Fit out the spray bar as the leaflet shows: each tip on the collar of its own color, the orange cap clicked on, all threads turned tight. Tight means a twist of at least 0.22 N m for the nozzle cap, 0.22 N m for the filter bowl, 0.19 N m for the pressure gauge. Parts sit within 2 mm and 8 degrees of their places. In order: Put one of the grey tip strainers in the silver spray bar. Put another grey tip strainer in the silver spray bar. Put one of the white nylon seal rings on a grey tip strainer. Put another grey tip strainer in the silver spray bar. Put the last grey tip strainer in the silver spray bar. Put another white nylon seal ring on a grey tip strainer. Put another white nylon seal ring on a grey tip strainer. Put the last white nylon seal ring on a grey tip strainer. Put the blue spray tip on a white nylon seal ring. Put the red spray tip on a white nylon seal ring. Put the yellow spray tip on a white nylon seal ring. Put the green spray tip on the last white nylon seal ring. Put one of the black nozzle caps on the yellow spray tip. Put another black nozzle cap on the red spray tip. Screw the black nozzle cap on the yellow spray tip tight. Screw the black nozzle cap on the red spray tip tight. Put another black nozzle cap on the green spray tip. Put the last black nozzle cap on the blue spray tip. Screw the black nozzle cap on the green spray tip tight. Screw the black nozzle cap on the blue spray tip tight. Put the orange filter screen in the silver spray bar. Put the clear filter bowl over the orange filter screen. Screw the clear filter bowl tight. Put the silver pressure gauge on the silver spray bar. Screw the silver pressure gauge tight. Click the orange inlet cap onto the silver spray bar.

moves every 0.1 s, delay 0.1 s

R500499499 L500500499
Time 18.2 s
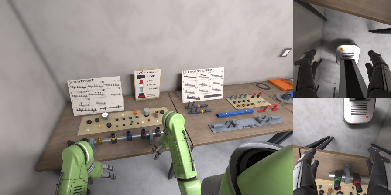C540 R530668333500600500407500464126t518426647i518574647m482574647r482426647e544631262 L445668296500600500593500536126t518574647i518426647m482426647r482574647e452623222 E479540

E510510
E532535
E559564
E575582
R500500499 L500499499 E571577
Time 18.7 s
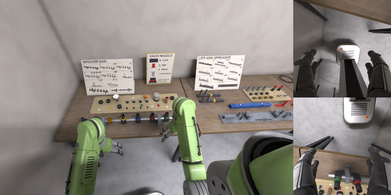C550 R545664330500600500402500478126t518426647i518574647m482574647r482426647e548628257 L455665306500600500598500522126t518574647i518426647m482426647r482574647e452619231 E488550

E549553
hold
hold
hold
hold
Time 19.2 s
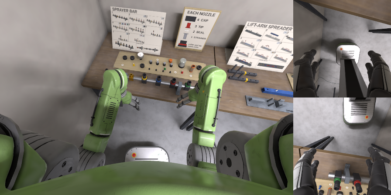C563 R566660322500600500400500500126t518426647i518574647m482574647r482426647e553624251 L473660318500600500600500500126t518574647i518426647m482426647r482574647e453615246 E500563

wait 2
R500499499 L500499499
R500494499e500495500 L500495499e500495500
R500488499e500488500 L500488499e500488500
R500484499e500484500 L500484499e500484500
R500487498e500487500 L500487498e500487500
R500493499
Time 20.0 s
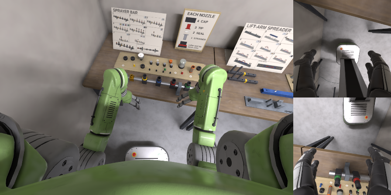C563 R566660322500600500400500500126t518426647i518574647m482574647r482426647e553624251 L473660318500600500600500500126t518574647i518426647m482426647r482574647e453615246 E500563

L500498499
hold
hold
hold
hold
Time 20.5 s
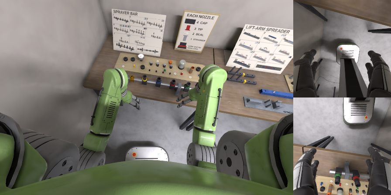C563 R566660322500600500400500500126t518426647i518574647m482574647r482426647e553624251 L473660318500600500600500500126t518574647i518426647m482426647r482574647e453615246 E500563

hold
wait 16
R494498500t500503500i500497500m500497500r500503500 L499495500500482500500t500497500i500504500m500504500r500496500
R488497501t500509500i500491500m500491500r500509500 L499491500500463500500t500491500i500509500m500509500r500491500
R483496502t500512500i500488500m500488500r500512500e499496501 L499490501500454500500t500488500i500512500m500512500r500488500
R479496503t500510500i500489500m500489500r500511500e499493501 L499492502500453500500t500490500i500511500m500511500r500489500
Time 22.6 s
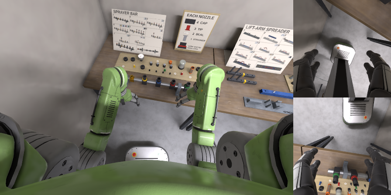C563 R562659323500600500400500500114t518435647i518565647m482565647r482435647e553623251 L473657318500600500590500543115t518566647i518435647m482435647r482565647e454616247 E500563

R475495504t500507500i500489500m500489500r500511500e498491501 L498493502500453500500t500492500i500511500m500511500r500489500
R472493505t500506500i500489500m500489500r500511500 L498493502500453500500t500494500i500511500m500511500r500489500
R470492505t500505500i500489500m500489500r500511500e499498503 L499494502500452500500t500495500i500511500m500511500r500489500e501499504
R470493505t500506500i500489500m500489500r500511500e499501504 L499495502500452500500t500494500i500511500m500511500r500489500e501497503
R470492506t500507500i500489496m500489496r500511496e498501505 L499494503500453500500t500493500i500511496m500511496r500489496e501497504
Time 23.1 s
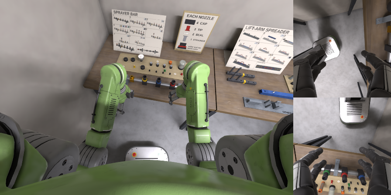C563 R547657325501600500400501500088t518445647i518549647m482549647r482451647e552621253 L472655320500600500524500597088t518555647i518451647m482451647r482549647e454618249 E500563

R471492505500501501500t500508499i500489491m500489491r500511491e498500506 L499494503500453500500t500492500i500511491m500511491r500489491e501499505
R471490505t500509500i500488486m500488486r500512486 L498495503500452500500t500492500i500512486m500512486r500488486
R474490504t500509496i500489487m500489487r500511487 L498496503500452500500t500491496i500511487m500511487r500489487
R482490502t500509493i500489492m500489492r500511492 L498495504500452500500t500491492i500511492m500511492r500489492
R491492499t500509489i500490496m500490496r500510496 L498496504500453500500t500491489i500511497m500511497r500489497
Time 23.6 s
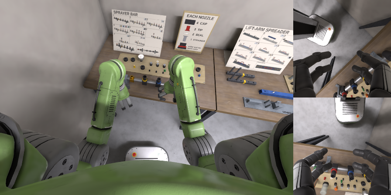C563 R533652328500600500400500500055t518459643i518530632m482530632r482470632e549618258 L471653322500600500440500580055t518541643i518470631m482470631r482530631e455618252 E500563

R502495497t500512487i500490499m500490499r500510499 L498496505500453500500t500489487i500511499m500511499r500489499
R511498495t500510491 L498496506500453500500t500489491i500507500m500507500r500493500
R513500496t500508495i500495500m500495500r500505500 L498497506500454500500t500491495i500505500m500505500r500495500
R510501497t500506499i500495500m500495500r500505500 L498499506500459500500t500494499i500504500m500504500r500496500
R505501498t500505500 L498500504500475500500t500495500
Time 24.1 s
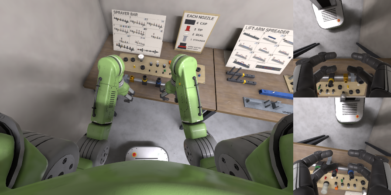C563 R536651327499600500400499500031t518473631i518520631m482520631r482480630e550617257 L470651326500600500401500515031t518527631i518480631m482480631r482520631e455617255 E500563

Rt500507500 L499501501500491500500t500493500
Rt500506500 Lt500494500
Rt500505500 L500499499501500500500t500495500
Rt500500499i500498499m500498499r500502499 Lt500499499i500503499m500503499r500497499
Rt500502498i500495498m500495498r500505498 Lt500498499i500506498m500506498r500494498
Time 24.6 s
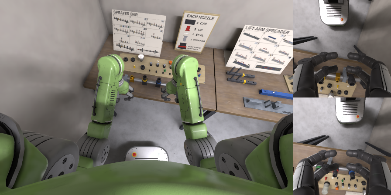C563 R537652327500600500400500500019t518481631i518517630m482517630r482483630e550617256 L470652327500600500400500500019t518519631i518483630m482483630r482517630e456617256 E500563

Rt500501500i500499500m500499500r500501500 Lt500499500i500501500m500501500r500499500
Rt500502501i500502501m500502501r500498501 Li500498501m500498501r500502501
Rt500501501 L500499498
Lt500499500
hold
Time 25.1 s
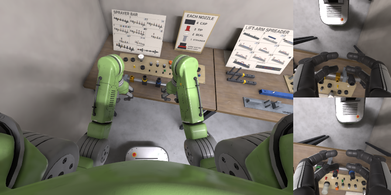C563 R537652327500600500400500500018t518483631i518517631m482517631r482483631e550617256 L470651326500600500400500500018t518517631i518483631m482483631r482517631e456617256 E500563

hold
B502500499
B508499497
B517498494
B526496491
B534495488
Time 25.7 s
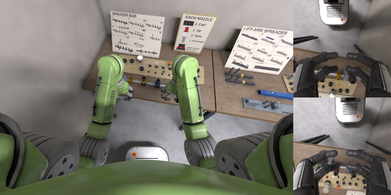C563 R537651328500600501400500500018t518483631i518517631m482517631r482483631e551617258 L470651327500600501400500500017t518517631i518483631m482483631r482517631e456617258 E500563

B541494485
B547494482
R501500501 B552493481
B555492480
B556491479
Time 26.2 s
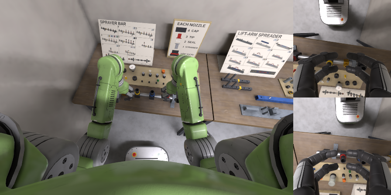C563 R537652327500600500400500500018t518483631i518517631m482517631r482483631e551617256 L470651326500600500400500500017t518517631i518483631m482483631r482517631e456617256 E500563

B556492479
B555492480
B552493481
B548493482
B542494485
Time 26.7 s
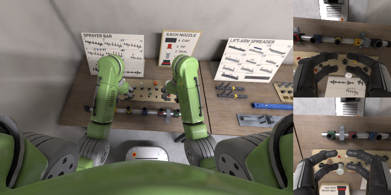C563 R537652326500600500400500500018t518483631i518517631m482517631r482483631e550617255 L470651326500600500400500500017t518517631i518483631m482483631r482517631e455617255 E500563

B536495487
B527497490
B518498493
B509499497
hold
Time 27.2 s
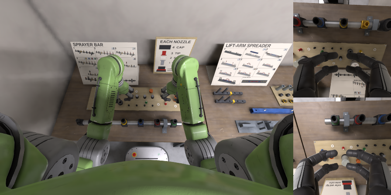C563 R537652325500600500400500500018t518483631i518517631m482517631r482483631e550617254 L470651325500600500400500500017t518517631i518483631m482483631r482517631e455617254 E500563

hold
hold
hold
hold
R496505507500503500500 L501505508500501500500
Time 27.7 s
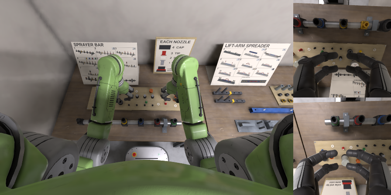C563 R537652327500600500400500500018t518483631i518517631m482517631r482483631e550617256 L470651327500600500400500500017t518517631i518483631m482483631r482517631e456617256 E500563

R491511512500508500500e497506512 L502511513500503500500e502504511
R484520519500517500500e498502508 L502520520500506500500e503505516
R480527524500525500500e497498508 L503528527500508500500e504506520
R477532528501532500500e496497509 L504533531501510500500e504509523
R477535530501537500500 L504535532501512500500
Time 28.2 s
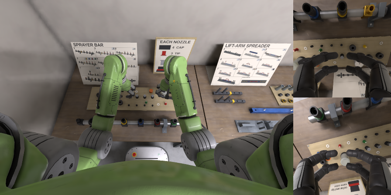C563 R529663337500600500406501535018t518483631i518517631m482517631r482483631e547616265 L471663338499600499401500512017t518517630i518483631m482483631r482517631e457620266 E500563

R478536529500538501500 L504536531501513500500
R479535528501537501500 L504536530501513499500
R482534523502531501500 L503534525501511499500
R485530518502525501500 L502530519502508500500
R490524511501517501500 L502523511502505500500
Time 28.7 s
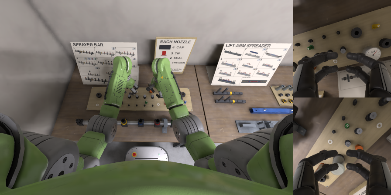C563 R519680350500600499440501580018t518483631i518517631m482517631r482483631e543622276 L473680352500600498405500531017t518517630i518483631m482483631r482517631e459623276 E500563

R494518505501510501500 L501517505502503500500
R497509501 L500509501
R500502499501501500500
hold
R500500499
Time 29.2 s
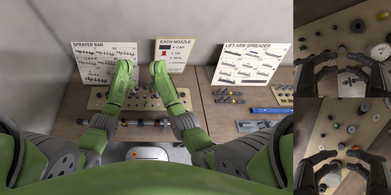C563 R517687353500600499450501587018t518483631i518517631m482517631r482483631e541625280 L473686355499600500406500535017t518517630i518483631m482483631r482517631e460625279 E500563

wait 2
Re500518500
Re500518500
R501499498
Re500518499
R500499498
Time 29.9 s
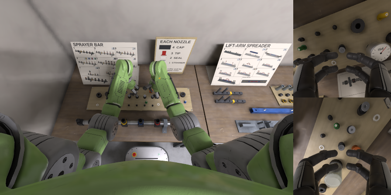C563 R517687353500600499450501587018t518483631i518517631m482517631r482483631e541625279 L473686355499600500406499535017t518517630i518483631m482483631r482517631e460625279 E500563

Re500518500
R500499499
hold
R500502499 L500503499
R500508498501500500500 L500509499500500499500
R500512498 L500513498
R500513498 L500513498
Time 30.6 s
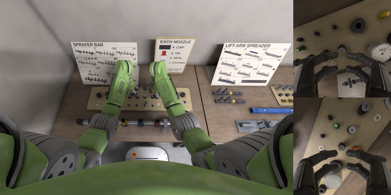C563 R517689352500600500450500587018t518483631i518517631m482517631r482483631e541626279 L473689355500600500406500535017t518517630i518483631m482483631r482517631e459626279 E500563

R499509499 L500510498
R500506499 L500506499
Rt500506500i500495500m500495500r500505500 Lt500495500i500505500m500505500r500495500
R501501498500501500500 L500500499500501500500
Ri500495500m500495500r500505500 Lt500495500i500505500m500505500r500495500
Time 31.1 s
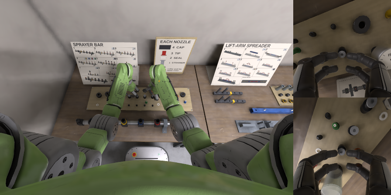C563 R517693352500600500450500587016t518484631i518517631m482517631r482483631e541627279 L473693354500600500406500535016t518516630i518484631m482484631r482516631e459627278 E500563

Rt500499499i500499499m500499499r500501499 L500499499500500500500t500501500i500501499m500501499r500499499
R500500499t500501498i500495497m500497498r500503498 L500500499t500499498i500504497m500503498r500497498
Rt500502498i500494497m500497498r500503498 Lt500498497i500506496m500504497r500496497
R500497500t500504498m500496498r500504498 L500498499t500496498i500506498m500504498r500496498
R500493499 L500493499i500505498
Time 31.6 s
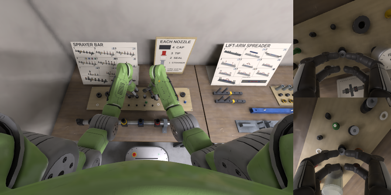C563 R517693352500600500451500587011t518486630i518513630m482510629r482490629e541627279 L473693354500600499406501535011t518514630i518487630m482490629r482510629e459627279 E500563

R500488499 L500488499
R500484499 L501484499
R501481495500498501500 L500481494
R503479487500497500500 L500479487
R504477476500495500500 L500477476
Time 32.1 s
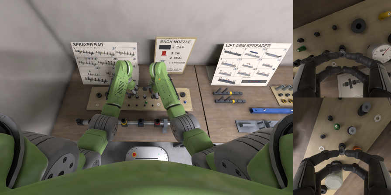C563 R517686351499600500450500586011t518487630i518514631m482508628r482492628e542625276 L473686353500600500406501535011t518514630i518487631m482492628r482508628e459626276 E500563

R506476464500493500500 L499475463
R508477455500490500500 L498476455
R508478452500488499500 L499478452
R508480452499488499500 L499480451
R508483452498488499500 L499482451
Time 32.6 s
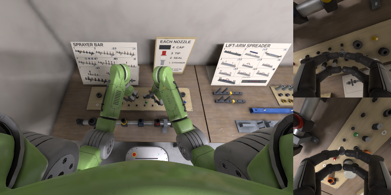C563 R520674333499600502438498578011t518487630i518514631m482508628r482492628e547625261 L473674335501600501406500535011t518514630i518487631m482492628r482508628e457626261 E500563

R508485454498490500500 L499485454
R507487459499492500500e514489465 L499487459e495497480
R505491466499493499500 L499491466
R504496474499496499500 L499496474
R502499484499498500500 L499499483
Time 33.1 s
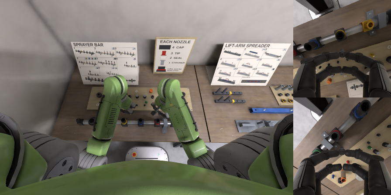C563 R524667310499600501425499566011t518487630i518514631m482508628r482492628e555621240 L472666312500600501406500535011t518514630i518487631m482492628r482508628e452625240 E500563

R501500493499499500500 L500499493
hold
hold
hold
hold
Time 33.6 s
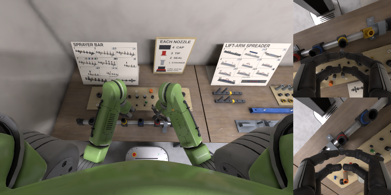C563 R525667307500600500424499565011t518487630i518514631m482508628r482492628e556621238 L472666309500600500406501535011t518514630i518487631m482492628r482508628e451624238 E500563

hold
R495499494 L497500493
R491499490 L495501489500500501500
R492501491 L496503489
R495504494 L498504492
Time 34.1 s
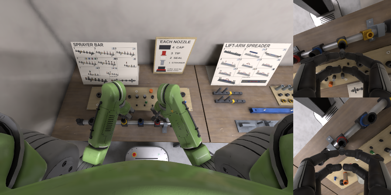C563 R523667305500600500424500565011t518487630i518514631m482508628r482492628e556621238 L471666307500600500406500535011t518514630i518487631m482492628r482508628e451624236 E500563

R497508497 L499507496
R499511499 L499511499
R500513500 L500513500
R500512500t500503499 L500513500t500497498i500504498
R500509500t500501499i500498499 L500510499t500499499i500501499
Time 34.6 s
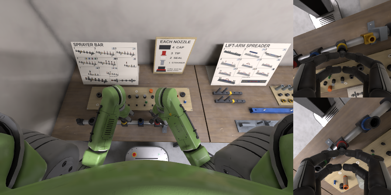C563 R521672304500600500424500565011t518487630i518514631m482508628r482492628e557624237 L470672305499600499406500535011t518514631i518487631m482492628r482508628e450627233 E500563

R500506499t500499500i500501500m500501500r500499500 L500506499t500501500i500499500m500499500r500501500
R500503499t500498500i500502500m500502500r500498500 Lt500502500m500498500r500502500
Rt500497500i500503500m500503500r500497500 Lt500503500i500498500m500497500r500503500e498489496
R500498499i500503500m500506501r500494501 L500498499t500503500i500497500m500494501r500506501
R499495501m500506502r500494502 L499496502m500494502r500506502
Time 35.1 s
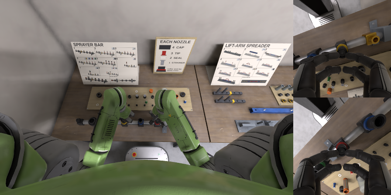C563 R521674304500600500424500565015t518484630i518515631m482510628r482490628e557624237 L470674305499600499406500535014t518516630i518485631m482490628r482510628e450626233 E500563

R494492509500499500500t500499500m500505502r500495502 L497494515m500494502r500505502
R487492519500497500500 L492494528501499500500
R479496532500495500500m500502501r500498501 L481497538500498500500r500502501
R474501541500493500500 L469501542500498500500
R471505544500491500500 L459506539501498500500
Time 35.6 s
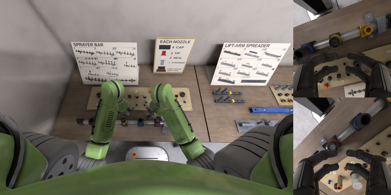C563 R515672314500600500421500561018t518483630i518517631m482516630r482484630e550624251 L464672318500600499406500534018t518517630i518483631m482483630r482516630e453626246 E500563

R470508544500491500500 L453510533501498500500e499496526
R470509543501490500500 L451514526501498501500
R471510542501490501500 L450516521501497501500
R471513541501490501500 L449519517501497501500
R472514541502491501500 L450521516501498501500
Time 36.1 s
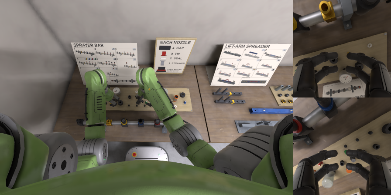C563 R499678337501600499411501546018t518483630i518517631m482517630r482483630e536623274 L439680333500600499404501529018t518517630i518483631m482483630r482516630e451627259 E500563

R475515537502492501500 L454523513501498501500
R479516531501494501500 L460523509
R485515522501496501500 L472520505501499501500
R492513513 L484516502
R498508504502499501500 L494509499
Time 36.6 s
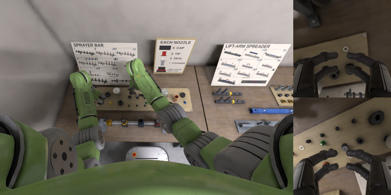C563 R488685353501600499407502536018t518483630i518517631m482517630r482483630e528619287 L420691338501600499404501527018t518517630i518483631m482483630r482516630e446629265 E500563

L499502498
hold
hold
hold
R500500500
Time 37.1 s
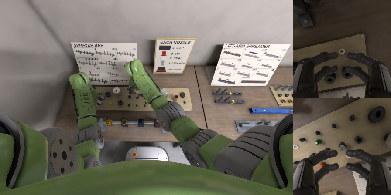C563 R487687354500600500406500535018t518483630i518517631m482517630r482483630e527619288 L418693339500600500404500527018t518517630i518483631m482483630r482516630e445629266 E500563

R500501500e500505501 L501500500e500505501
R500506499e500505501 L501506500
R501511499500500501500 L502512501
R501512499 L502513501
R501511499 L502513500
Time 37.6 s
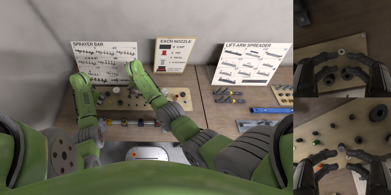C563 R487689355500600500406500535018t518483630i518517631m482517630r482483630e527619288 L418695339500600500404500527018t518517630i518483631m482483630r482516630e445630267 E500563

R501508499 L501509500
R501504499t500503500i500497500m500497500r500503500 L501505499t500497500i500503500m500502500r500497500
Rt500506500i500495500m500495500r500505500 Lt500494500i500505500m500504500r500495500
R501500499 L501500498
R501500499t500504500i500495500m500495500r500505500 Lt500496500i500505500m500504500r500496500
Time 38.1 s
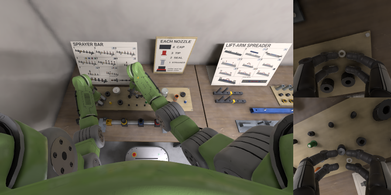C563 R487692355500600500406500535011t518486631i518514631m482514630r482486630e527620289 L418699340500600500404500527012t518514631i518486631m482486630r482513630e445631267 E500563

Rt500500499i500498498m500499499r500501499 Lt500500499i500502499m500501500r500499499
Rt500501498i500494497m500497498r500503498 Lt500498498i500505497m500503498r500497498
R501500499 L501500499i500506497m500503498r500497498
R501496499t500504498i500494498m500496498r500504498 L501496499t500496498i500506497m500504498r500496498
R501491499 L501491499
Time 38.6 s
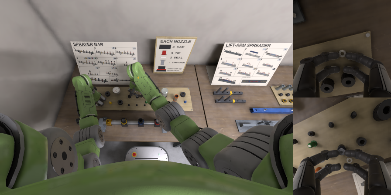C563 R487692355499600500406500535011t518486630i518513630m482510629r482490629e527620288 L418699339500600500404500527012t518514631i518486631m482490629r482509629e445631267 E500563

R501486499 L502485498500498500500
R501482497 L503479498500497500500
R503479490 L506471499500495500500
R505477482 L509464499500493500500
R507476470 L511461498500491500500
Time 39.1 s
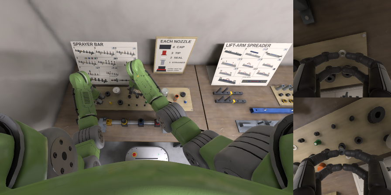C563 R488684352499600501406499535010t518487630i518513631m482507628r482493628e529620284 L420688339500600500402500521012t518514631i518486631m482492628r482507628e446628266 E500563

R509476459 L511460498500490500500
R511478453 L512461498500490500500
R511479452 L512463498499490500500
R511481452 L511468499499492499500
R511483452 L509473500499495499500
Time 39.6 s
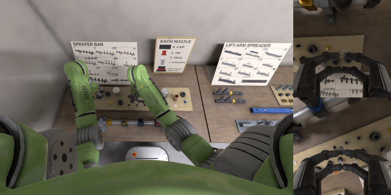C563 R492673333499600501406498535010t518487630i518513631m482507628r482493628e536623270 L424670339499600501400499505012t518514631i518486630m482492628r482507628e447623266 E500563

R510486456 L508481499499497500500
R509489461 L506487499500498500500
R507494469499499499500 L503493499
R505497478
R502499488
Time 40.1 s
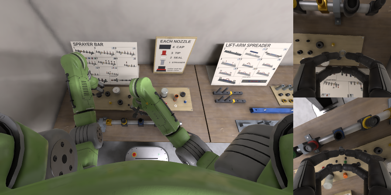C563 R497666312499600501406499535010t518487630i518513631m482507628r482493628e545623254 L428661339500600501400500499012t518514631i518486630m482492628r482507628e447619267 E500563

hold
R501500499
R501499499499500500500
hold
hold
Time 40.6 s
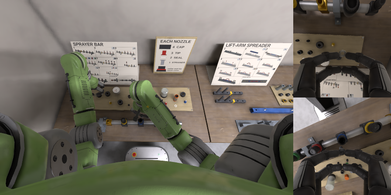C563 R497666309500600500406500535010t518487630i518513631m482507628r482493628e547622252 L428661339500600500400500499012t518514631i518486631m482492628r482507628e448619267 E500563

hold
L501499499
L501499499
Rt500503499i500493496
L501499499
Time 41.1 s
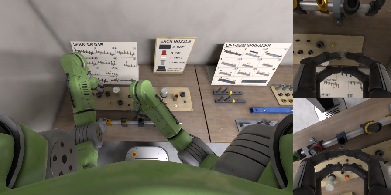C563 R497666309500600500406500535010t518487630i518513631m482507628r482493628e546622253 L428660339500600500400500499012t518514631i518486631m482492628r482507628e448619267 E500563

hold
hold
R497500494
R494500489
R495501488
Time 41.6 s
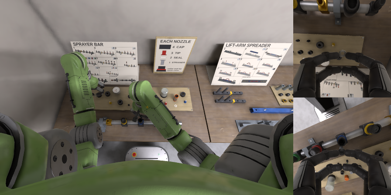C563 R496666308500600500406500534010t518487631i518513631m482507628r482493628e546622252 L428660339500600500400500499012t518514631i518486631m482492628r482507628e448619267 E500563

R497503492
R499508495
R500511498
R500512499
R500512500t500502499i500495497e502504498
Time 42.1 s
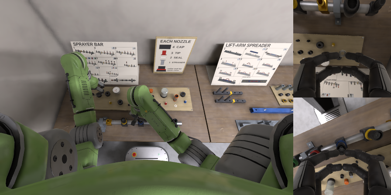C563 R495670305500600500406500535010t518487631i518513631m482507628r482493628e547625251 L428660339500600500400500499012t518514631i518486631m482492628r482507628e448619267 E500563

R501510499t500501500i500498499e502501498
R501506499500501500500t500499500i500501500m500501500r500499500
R501503499i500502500m500502500r500498500
Rt500498500i500503500m500503500r500497500
R500498499t500497500i500503500m500503500r500497500
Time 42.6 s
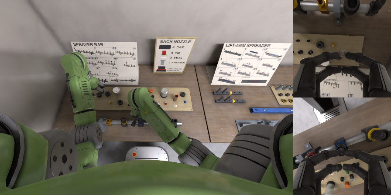C563 R495674305500600500406500535013t518485631i518514631m482509628r482491628e548626251 L428661339500600500400500499012t518514631i518486631m482492628r482507628e448619267 E500563

R500495501t500496500i500503500m500504500r500496500
R502492510t500498500m500505501r500495501
R504492522m500505502r500495502
R505496536t500501500m500504502r500496502
R507503547
